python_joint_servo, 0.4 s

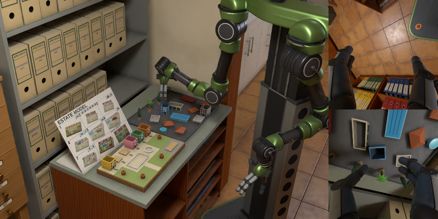R joints 63 2 107 -34 -88 -123, 217 -624 919, 1 0 -100, 58 82 1, 67, tips 0 -43 145, 12 42 146, -12 42 146. L joints -3 -41 125 0 -99 2, 235 215 828, 43 0 -90, -90 1 -43, 126, tips 0 75 145, 12 -74 147, -12 -74 147. Torso joints 697. Base. Camera 1261 1211 2095, -42 -74 -52, -87 49 0
right.servo_j([1.101, 0.038, 1.872, -0.594, -1.542, -2.153])
right.gripper.move(0.067)
right.move_thumb(0.000, -0.043, 0.145)
right.move_index(0.012, 0.042, 0.146)
right.move_middle(-0.012, 0.042, 0.146)
left.servo_j([-0.046, -0.709, 2.185, 0.007, -1.726, 0.042])
left.gripper.move(0.126)
left.move_thumb(0.000, 0.075, 0.145)
left.move_index(0.012, -0.074, 0.147)
left.move_middle(-0.012, -0.074, 0.147)
torso.move(0.697)
base.move(0.000, 0.000, 0.000)

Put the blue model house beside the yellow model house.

right.servo_j([1.143, 0.033, 1.737, -0.609, -1.420, -2.079])
left.servo_j([-0.047, -0.709, 2.185, 0.006, -1.726, 0.044])
